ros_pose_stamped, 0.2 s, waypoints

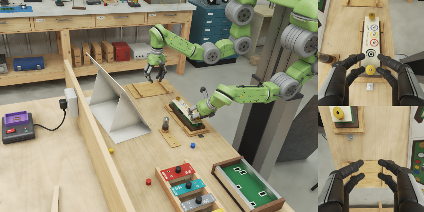R 479 -286 126, 0 0 -100, 100 1 0, 33, tips 18 -24 147, 18 24 147, -18 24 146, -18 -24 147. L 394 31 84, 1 -61 -79, -100 -2 0, 27, tips 18 22 147, 18 -21 147, -18 -22 147, -18 22 147. Base. Camera 1068 944 837, -38 -75 -54, -91 41 8
right_pose: {position: {x: 0.4785, y: -0.2862, z: 0.1262}, orientation: {x: -0.704, y: -0.710, z: -0.001, w: 0.000}}
right_gripper: {position: 0.0326}
right_thumb: {thumb_x: 0.0185, thumb_y: -0.0242, thumb_z: 0.1468}
right_index: {index_x: 0.0184, index_y: 0.0244, index_z: 0.1466}
right_middle: {middle_x: -0.0184, middle_y: 0.0241, middle_z: 0.1463}
right_ring: {ring_x: -0.0184, ring_y: -0.0243, ring_z: 0.1467}
left_pose: {position: {x: 0.3939, y: 0.0312, z: 0.0838}, orientation: {x: 0.674, y: -0.663, z: 0.233, w: 0.227}}
left_gripper: {position: 0.0274}
left_thumb: {thumb_x: 0.0184, thumb_y: 0.0221, thumb_z: 0.1469}
left_index: {index_x: 0.0184, index_y: -0.0213, index_z: 0.1467}
left_middle: {middle_x: -0.0184, middle_y: -0.0222, middle_z: 0.1466}
left_ring: {ring_x: -0.0184, ring_y: 0.0220, ring_z: 0.1467}
base: {forward: 0.0000, left: 0.0000, turn_left: 0.000}

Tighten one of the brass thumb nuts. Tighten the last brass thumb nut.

right_pose: {position: {x: 0.4788, y: -0.2861, z: 0.1255}, orientation: {x: -0.704, y: -0.710, z: -0.001, w: 0.000}}
right_gripper: {position: 0.0327}
right_thumb: {thumb_x: 0.0185, thumb_y: -0.0242, thumb_z: 0.1461}
right_index: {index_x: 0.0184, index_y: 0.0246, index_z: 0.1463}
right_middle: {middle_x: -0.0184, middle_y: 0.0247, middle_z: 0.1462}
right_ring: {ring_x: -0.0184, ring_y: -0.0235, ring_z: 0.1466}
left_pose: {position: {x: 0.3950, y: 0.0313, z: 0.0843}, orientation: {x: 0.678, y: -0.660, z: 0.235, w: 0.225}}
left_gripper: {position: 0.0335}
left_thumb: {thumb_x: 0.0184, thumb_y: 0.0250, thumb_z: 0.1469}
left_index: {index_x: 0.0184, index_y: -0.0248, index_z: 0.1467}
left_middle: {middle_x: -0.0184, middle_y: -0.0236, middle_z: 0.1466}
left_ring: {ring_x: -0.0184, ring_y: 0.0247, ring_z: 0.1467}
base: {forward: -0.0003, left: -0.0004, turn_left: -0.001}
